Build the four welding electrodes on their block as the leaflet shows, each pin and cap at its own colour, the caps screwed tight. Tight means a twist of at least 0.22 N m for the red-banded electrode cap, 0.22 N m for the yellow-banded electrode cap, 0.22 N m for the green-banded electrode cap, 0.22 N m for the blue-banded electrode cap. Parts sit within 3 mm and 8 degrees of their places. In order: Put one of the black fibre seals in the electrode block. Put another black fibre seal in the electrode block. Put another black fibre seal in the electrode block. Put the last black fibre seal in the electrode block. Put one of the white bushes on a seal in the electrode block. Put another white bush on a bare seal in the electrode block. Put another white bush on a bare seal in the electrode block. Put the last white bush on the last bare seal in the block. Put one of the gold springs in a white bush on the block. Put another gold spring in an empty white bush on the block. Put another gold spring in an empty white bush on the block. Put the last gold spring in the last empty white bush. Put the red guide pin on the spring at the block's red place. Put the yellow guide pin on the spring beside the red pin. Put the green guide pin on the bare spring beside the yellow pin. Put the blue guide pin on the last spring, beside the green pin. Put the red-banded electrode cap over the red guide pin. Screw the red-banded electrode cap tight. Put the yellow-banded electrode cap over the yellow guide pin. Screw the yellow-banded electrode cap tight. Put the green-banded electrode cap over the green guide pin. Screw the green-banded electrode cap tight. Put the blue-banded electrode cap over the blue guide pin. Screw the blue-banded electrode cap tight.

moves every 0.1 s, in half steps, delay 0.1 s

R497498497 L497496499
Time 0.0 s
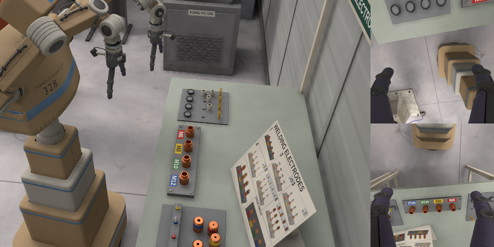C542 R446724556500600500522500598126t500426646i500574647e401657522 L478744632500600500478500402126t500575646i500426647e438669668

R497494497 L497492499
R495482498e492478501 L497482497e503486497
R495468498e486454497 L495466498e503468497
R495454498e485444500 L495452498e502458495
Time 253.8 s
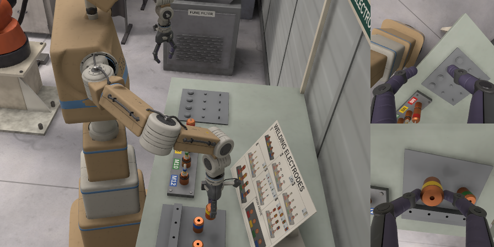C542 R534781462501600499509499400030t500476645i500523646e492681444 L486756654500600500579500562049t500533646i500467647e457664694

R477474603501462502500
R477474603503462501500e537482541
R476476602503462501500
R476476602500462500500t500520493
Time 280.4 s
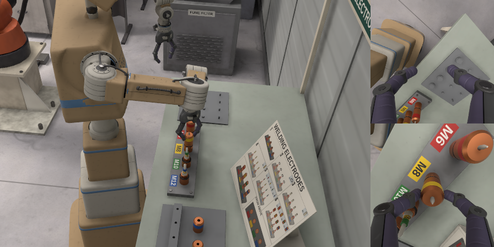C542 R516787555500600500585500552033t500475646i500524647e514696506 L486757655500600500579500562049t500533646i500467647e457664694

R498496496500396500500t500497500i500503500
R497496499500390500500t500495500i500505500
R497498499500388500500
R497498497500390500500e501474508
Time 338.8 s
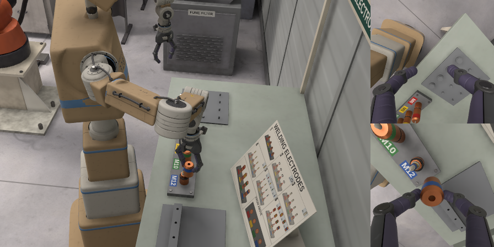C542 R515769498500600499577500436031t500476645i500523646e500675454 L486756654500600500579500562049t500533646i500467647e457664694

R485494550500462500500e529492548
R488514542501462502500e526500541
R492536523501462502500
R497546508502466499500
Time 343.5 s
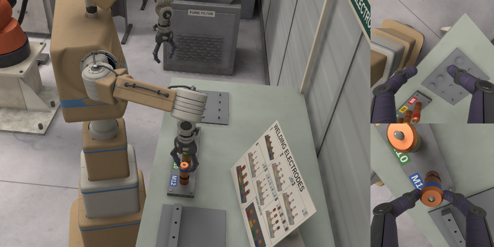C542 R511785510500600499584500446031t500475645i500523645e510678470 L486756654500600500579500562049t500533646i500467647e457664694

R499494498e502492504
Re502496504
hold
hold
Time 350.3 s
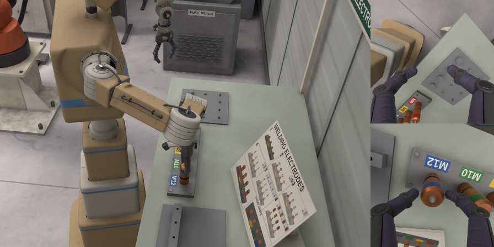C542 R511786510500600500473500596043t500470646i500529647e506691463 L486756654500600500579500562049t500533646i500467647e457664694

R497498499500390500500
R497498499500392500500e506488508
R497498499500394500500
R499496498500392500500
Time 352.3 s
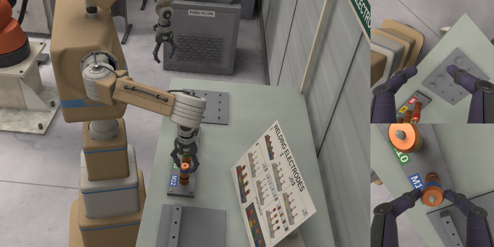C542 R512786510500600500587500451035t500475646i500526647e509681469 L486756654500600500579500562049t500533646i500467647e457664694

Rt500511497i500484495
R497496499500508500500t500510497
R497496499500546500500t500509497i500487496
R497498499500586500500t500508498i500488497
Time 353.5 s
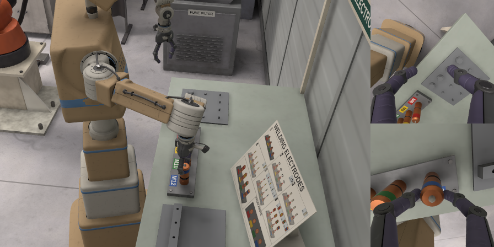C542 R512786510500600500455500410033t500475646i500524646e508686466 L486756654500600500579500562049t500533646i500467647e457664694

R497498499499608498500t500510497i500488496
R497496499500608500500e499504498
R497498499500608500500i500488497
R497498499500608500500t500509498i500489497
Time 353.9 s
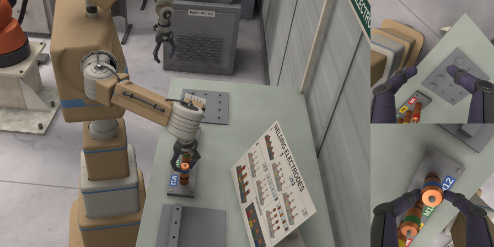C542 R512786510500600500404500472032t500475646i500524646e507688465 L486756654500600500579500562049t500533646i500467647e457664694

R497496499500608500500
R497498499500608500500
R497498499500608500500e499506498
R497498497500610500500t500508498i500490498
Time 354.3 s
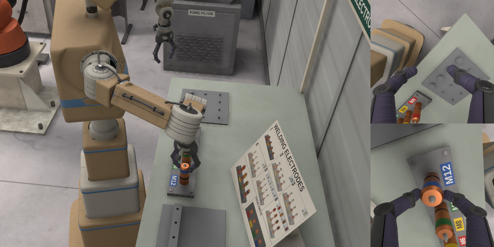C542 R512786510500600500413500550032t500475646i500524646e506690464 L486756654500600500579500562049t500533646i500467647e457664694

R497498499500608500500t500507498i500491498
R497498499500606500500t500506498i500492498
R497498499500606500500t500505498e499504498
R497498499500608500500i500493498
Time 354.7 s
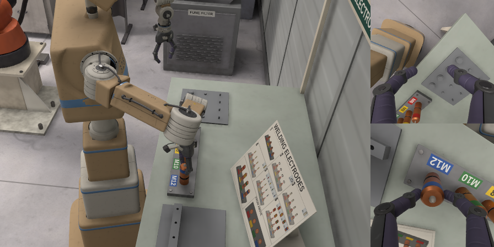C542 R512786510500600500477500597032t500476646i500525647e506692463 L486756654500600500579500562049t500533646i500467647e457664694

R497498499500610500500t500505499
R497498499500606500500t500506498i500490497
R497498499500608500500t500508498i500488497
R498498501500610500500e500502500
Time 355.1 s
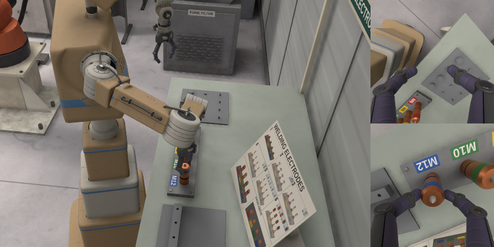C542 R512786510499600500555501584033t500476646i500525647e505694463 L486756654500600500579500562049t500533646i500467647e457664694

R498496501499606498500
R497496499499592498500t500506499i500491498
R497498499502518499500t500502499i500497499
R497498499500436500500t500499500i500501500
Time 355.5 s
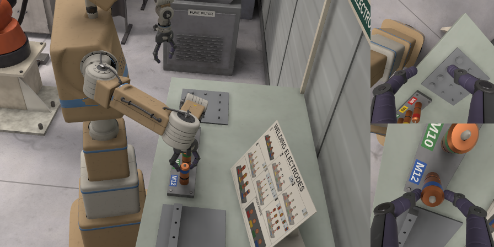C542 R512786510500600500598500521032t500476646i500525647e505695463 L486756654500600500579500562049t500533646i500467647e457664694

R497498499500400500500t500497500i500503500
R498498501500392500500t500495500i500504500e507486506
R498496501500392500500
R498496501500390500500
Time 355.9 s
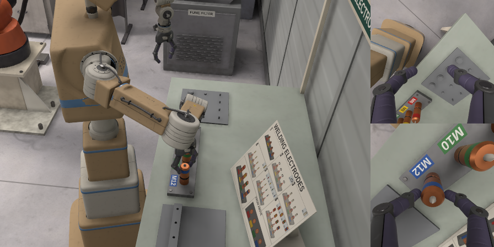C542 R512787510500600500575500566037t500473646i500527647e505694463 L486756654500600500579500562049t500533646i500467647e457664694

R497498499500392500500
R497498499500392500500
R497496499500392500500
R498498501500394500500e506490508
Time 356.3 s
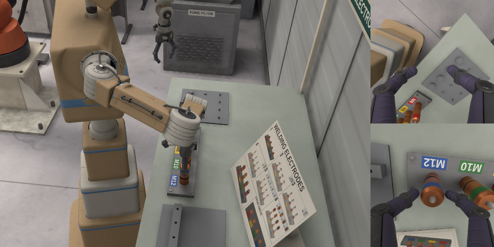C542 R512786510500600500492500600043t500470646i500529647e506692463 L486756654500600500579500562049t500533646i500467647e457664694

R497498499500394500500
R499496498500394500500
R498498501500394500500
R498498501500392500500e507490510
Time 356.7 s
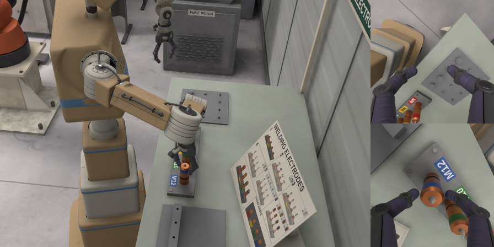C542 R512786510500600500423500563043t500470646i500530647e506690464 L486756654500600500579500562049t500533646i500467647e458664694

R497498499499390498500
R497496499499390498500
R497496499500392500500e504488505
R497498499500394500500
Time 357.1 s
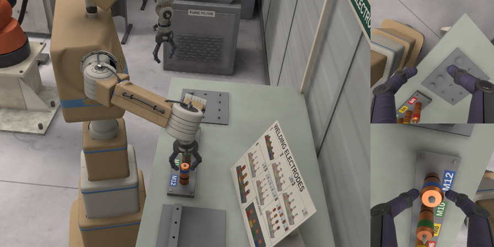C542 R512786510500600500401500487043t500470646i500530647e507689465 L486756654500600500579500562049t500533646i500467647e458664694

R498498501500390500500
R497498499500392500500e504488505
R499496498500392500500
R497496499500394500500
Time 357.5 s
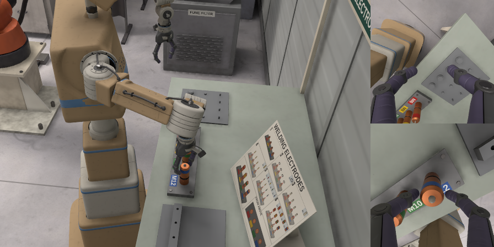C542 R512786510500600500442500419043t500470646i500530647e508686466 L486756654500600500579500562049t500533646i500467647e457664694

R497498499500392500500
R498498501500390500500e505488507
R498498501500392500500
R497498499500394500500t500505500i500495500e501498502
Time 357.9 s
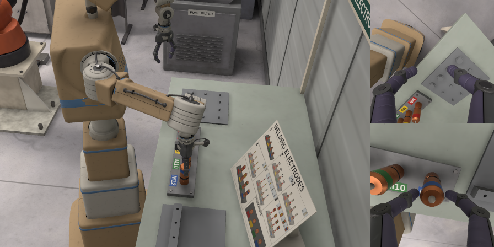C542 R512786510500600500509500400043t500470646i500530647e509684467 L486756654500600500579500562049t500533646i500467647e457664694

R497498499500392500500
R497498499500398500500t500505500i500495500
R497496499500436500500t500503499i500494498
Rt500510497i500485495
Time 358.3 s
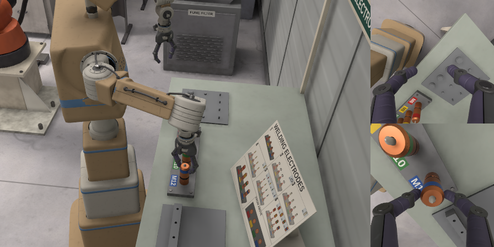C542 R512786510500600500578500437036t500474646i500526647e509683467 L486756654500600500579500562049t500533646i500467647e457664694

Rt500516495i500476492
Rt500515495i500478492
R498498501500508500500
R498498501500544500500t500513496i500481494
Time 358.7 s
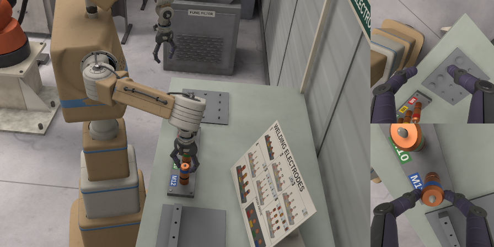C542 R512786510500600500588500452032t500476646i500524646e509683467 L486756654500600500579500562049t500533646i500467647e457664694

R498496501500586500500t500512497i500482495
R497496499500606500500t500511497i500483495
R497498499500610500500t500510497i500484495
R497498499500610500500t500509497i500486496
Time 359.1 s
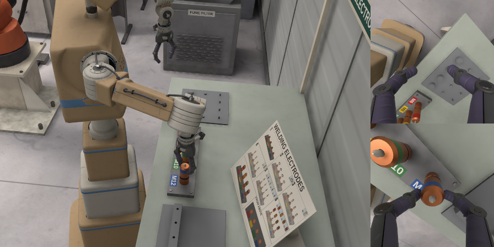C542 R512786510500600500561500420032t500476646i500524646e508685466 L486756654500600500579500562049t500533646i500467647e457664694

R497498499499610498500t500508497i500488496
R497498499499608498500t500507498i500489497
R497498499500606500500e500504500
R499498498500608500500t500509498i500488497
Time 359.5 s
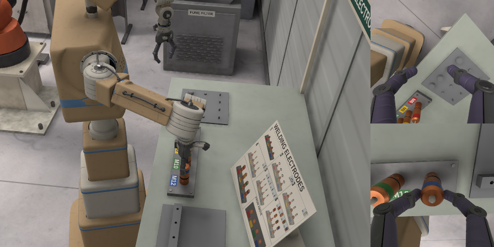C542 R512786510500600500473500404032t500475646i500524646e507688465 L486756654500600500579500562049t500533646i500467647e457664694

R497498499500608500500t500510497
R497498499500606500500
R499498498500608500500t500509498
R497498499500608500500
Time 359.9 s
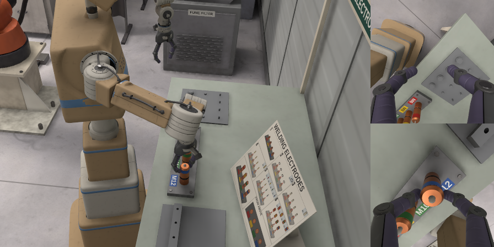C542 R512786510500600500412500453032t500475646i500524646e507689464 L486756654500600500579500562049t500533646i500467647e457664694

R497498499500610500500t500508498i500489497e499504498
R497498499500608500500t500507498i500490497
R497498499500608500500i500491498
R497498499500610500500t500506498i500492498
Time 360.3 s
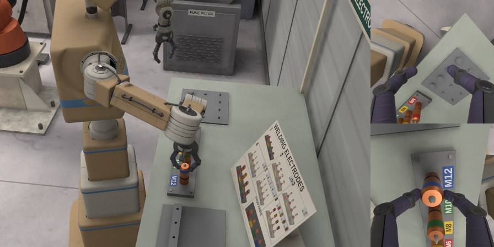C542 R512787510500600500405500531032t500475646i500524647e506691464 L486756654500600500579500562049t500533646i500467647e457664694

R497498499500608500500
R497498499500606500500i500493498
R497498499500606500500t500505499e500502500
R497498499500608500500t500506498i500491497
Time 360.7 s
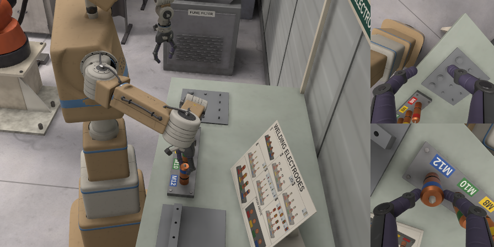C542 R512787510500600500458500591033t500475646i500524647e505694463 L486756654500600500579500562049t500533646i500467647e457664694

R498498501500608500500t500507498i500489497e502500506
R497498499500610500500e504492505
R497498499500610500500t500508498i500488497
R497498499500608500500i500487497
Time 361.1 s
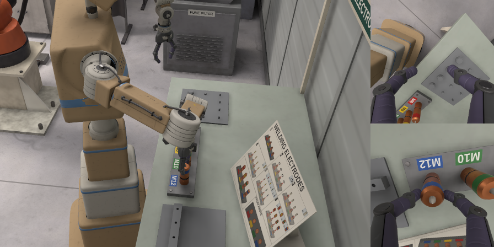C542 R512787510500600500537500593032t500476646i500524646e505693463 L486756654500600500579500562049t500533646i500467647e457664694

R497498499500608500500
R497498499500610500500i500487496
R497498499500592500500t500506498i500491497e499502498
R497498499500516500500t500502499i500497499
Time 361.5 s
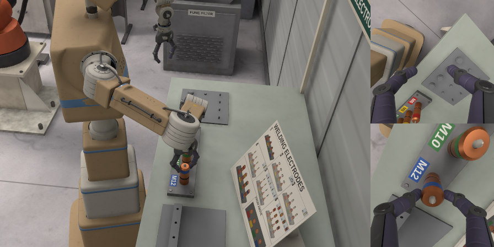C542 R512787510499600500593500536032t500476646i500524647e505695462 L486756654500600500579500562049t500533646i500467647e457664694

R497498499499436498500t500499500i500501500
R497498499500400500500t500497500i500503500
R497498499500392500500t500495500i500504500
R498498501500394500500i500503500e505488502
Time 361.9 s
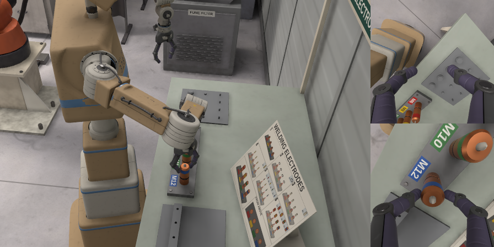C542 R512787510500600500581500559036t500474646i500527647e505694463 L486756654500600500579500562049t500533646i500467647e457664694

R498496501500392500500
R498496501500392500500
R498498501500390500500
R497498499500392500500e505490507
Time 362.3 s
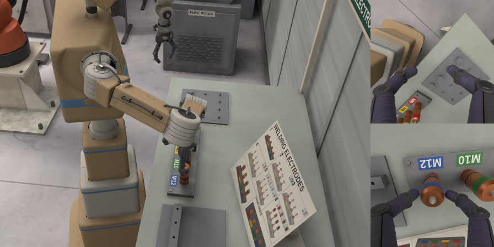C542 R512787510500600500513500599043t500470646i500529647e506692463 L486756654500600500579500562049t500533646i500467647e457664694

R497496499500394500500
R497496499500394500500
R498498501500394500500
R498498501500394500500e506490508
